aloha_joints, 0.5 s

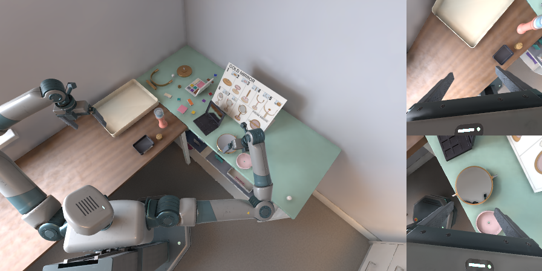R joints 141 101 -110 106 100 -110 9, 379 -616 75, 16 19 -97, 6 -98 -18, 124. L joints 136 29 -101 96 131 -98 66, 506 127 285, 0 0 -100, 0 -100 0, 128. Torso joints 443. Base. Camera -24 -385 1110, 45 -5 -89, -11 -99 0
[2.373, 0.507, -1.763, 1.669, 2.284, -1.718, 1.148, 1.00, 2.456, 1.759, -1.917, 1.855, 1.749, -1.928, 0.154, 0.97, 0.443, 0.000, 0.000, 0.000]

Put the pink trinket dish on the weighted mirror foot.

[2.372, 0.507, -1.763, 1.671, 2.282, -1.716, 1.149, 1.00, 2.125, 1.768, -1.645, 1.885, 1.640, -2.025, 0.136, 0.97, 0.444, 0.000, 0.000, 0.000]
